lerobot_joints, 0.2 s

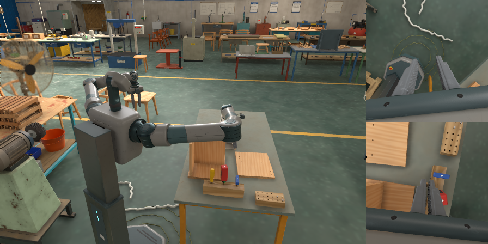R joints 112 65 -115 105 -98 85 -81, 591 -496 347, 13 -23 -96, -87 -50 0, 6. L joints 107 64 -96 104 -80 97 115, 557 418 417, 0 0 -100, 96 -26 0, 42. Torso joints 813. Base. Camera -733 -1131 1220, 70 57 -44, 63 -78 -1
{"right_j1.pos": 112.0, "right_j2.pos": 65.2, "right_j3.pos": -114.6, "right_j4.pos": 105.3, "right_j5.pos": -97.8, "right_j6.pos": 85.3, "right_j7.pos": -80.9, "right_grip.pos": 5, "left_j1.pos": 107.1, "left_j2.pos": 63.9, "left_j3.pos": -95.8, "left_j4.pos": 104.2, "left_j5.pos": -80.3, "left_j6.pos": 97.4, "left_j7.pos": 115.1, "left_grip.pos": 33, "t1.pos": 813.0, "forward.pos": 0.0, "left.pos": 0.0, "turn_left.pos": 0.0}

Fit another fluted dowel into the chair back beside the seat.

{"right_j1.pos": 113.0, "right_j2.pos": 59.9, "right_j3.pos": -113.1, "right_j4.pos": 108.9, "right_j5.pos": -94.7, "right_j6.pos": 87.8, "right_j7.pos": -72.9, "right_grip.pos": 0, "left_j1.pos": 106.9, "left_j2.pos": 64.0, "left_j3.pos": -95.9, "left_j4.pos": 104.2, "left_j5.pos": -80.5, "left_j6.pos": 97.1, "left_j7.pos": 115.1, "left_grip.pos": 33, "t1.pos": 815.1, "forward.pos": -0.1, "left.pos": 0.0, "turn_left.pos": 0.0}
